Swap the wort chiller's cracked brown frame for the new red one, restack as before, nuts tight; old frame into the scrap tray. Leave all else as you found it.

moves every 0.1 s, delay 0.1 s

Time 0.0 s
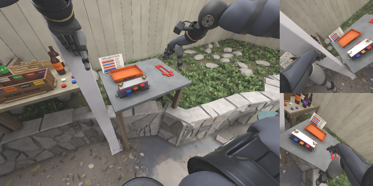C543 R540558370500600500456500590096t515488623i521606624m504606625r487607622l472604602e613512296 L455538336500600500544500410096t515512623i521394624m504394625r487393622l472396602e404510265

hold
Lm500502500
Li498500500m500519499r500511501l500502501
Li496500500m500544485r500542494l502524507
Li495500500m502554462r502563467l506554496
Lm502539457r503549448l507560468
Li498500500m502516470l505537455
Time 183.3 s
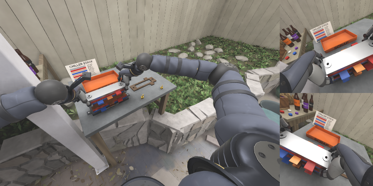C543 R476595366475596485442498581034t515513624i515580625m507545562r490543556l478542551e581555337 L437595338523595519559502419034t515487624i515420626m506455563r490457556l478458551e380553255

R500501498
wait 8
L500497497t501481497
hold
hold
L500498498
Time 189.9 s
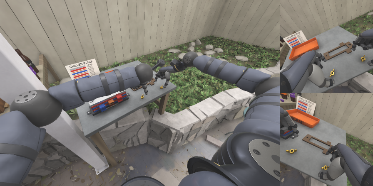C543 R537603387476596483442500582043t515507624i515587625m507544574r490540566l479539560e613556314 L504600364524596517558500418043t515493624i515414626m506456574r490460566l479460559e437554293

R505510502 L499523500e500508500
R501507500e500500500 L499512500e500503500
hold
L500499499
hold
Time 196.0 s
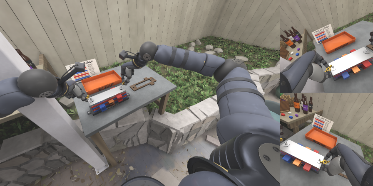C543 R480585366476596482442500581004t515532624i516560625m507544566r490541559l478541554e584551336 L437585335524596517558500418004t515468624i516441625m507456567r490459560l478460554e379552254

L501500500
hold
hold
hold
R492501499 L503501507
R486502499 L505502513
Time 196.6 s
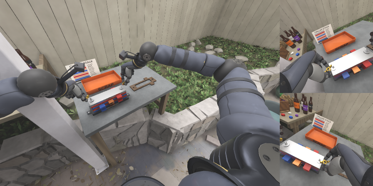C543 R480585366476596483442500581004t515532624i516560625m507544566r490541559l478541554e583551337 L437585336524596517558500418004t515468624i516441625m507456567r490459560l478460554e379552255

R486505499 L504504513
R490506500 L503505509
R495506500 L502506504
R499506499 L501507501
R500507499 L500508500
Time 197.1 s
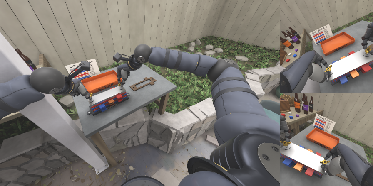C543 R474588366476596482442501581004t515532624i516560625m507544566r490541559l478541554e579552338 L439588341524596516558500418004t515468624i516441625m507456567r490459560l478460554e381553258

R500507500 L500507500
R500505500 L500504500
hold
hold
Rt500503499 Lt500496499i500503499m500500499l500500499
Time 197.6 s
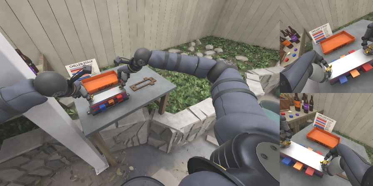C543 R474590366476596482442500581005t515532624i516561625m507544566r490541559l478541554e579553338 L439590341524596517558500418006t515469624i516440625m507456567r490459559l478460554e381555258

Rt500501500i500499500 Lt500499500i500501500m500500499l500500499
Rt500499500i500501500 Lt500501500i500499500m500500501l500500501
Rt500498500i500502500 Lt500502500i500498500m500500501l500500501
Rt500496500i500503500 Lt500503500i500497500
Rt500495500i500504500 Lt500504500i499496500
Rt500492500i499509500m500499503r500500502l500499502 Lt500508500i499490500m500500502r500500502l500500502
Rm500498504l501498503 Li499491500r500501505
Rt500495500m500498504 Li500493500m500499503
